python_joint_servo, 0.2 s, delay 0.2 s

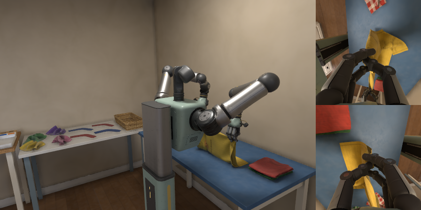R joints 130 30 -118 124 -66 34 3, 395 -129 1036, -15 -1 -99, -99 4 15, 0, tips 0 2 141, 23 -4 141, 0 16 149, -23 -4 142. L joints 146 35 -122 121 -72 50 -12, 387 174 1131, -20 0 -98, 98 -3 -20, 0, tips 0 -4 140, 23 7 141, 0 -17 150, -23 7 141. Torso joints 723. Base. Camera -672 -986 1559, 50 84 -21, 86 -51 -5
right.servo_j([2.278, 0.516, -2.064, 2.162, -1.143, 0.591, 0.053])
right.gripper.move(0.000)
right.move_thumb(0.000, 0.002, 0.141)
right.move_index(0.023, -0.004, 0.141)
right.move_middle(0.000, 0.016, 0.149)
right.move_ring(-0.023, -0.004, 0.142)
left.servo_j([2.539, 0.603, -2.129, 2.114, -1.259, 0.879, -0.217])
left.gripper.move(0.000)
left.move_thumb(0.000, -0.004, 0.140)
left.move_index(0.023, 0.007, 0.141)
left.move_middle(0.000, -0.017, 0.150)
left.move_ring(-0.023, 0.007, 0.141)
torso.move(0.723)
base.move(0.000, 0.000, 0.000)

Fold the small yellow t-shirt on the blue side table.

right.servo_j([2.176, 0.524, -2.078, 2.223, -1.104, 0.529, 0.107])
right.move_thumb(0.000, 0.014, 0.133)
right.move_middle(0.000, -0.005, 0.141)
right.move_ring(-0.023, -0.005, 0.141)
left.servo_j([2.445, 0.640, -2.128, 2.211, -1.206, 0.853, -0.133])
left.move_thumb(0.000, -0.015, 0.133)
left.move_middle(0.000, 0.008, 0.140)
